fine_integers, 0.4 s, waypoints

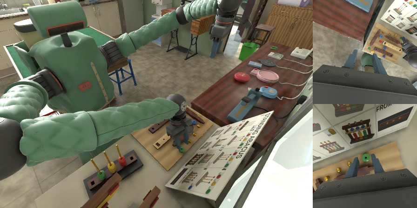R 766 6 65, 35 -13 -93, -32 -95 0, 37. L 716 331 364, 0 0 -100, 0 -100 0, 44. Camera 876 -355 675, -41 58 -70, 81 58 0
76622,629,6488,29791,-4946,5770,3689,71630,33050,36427,31409,-8,25,4400

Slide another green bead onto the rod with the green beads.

76599,424,6485,29793,-4950,5760,3689,71631,33039,36428,31408,-14,30,4400
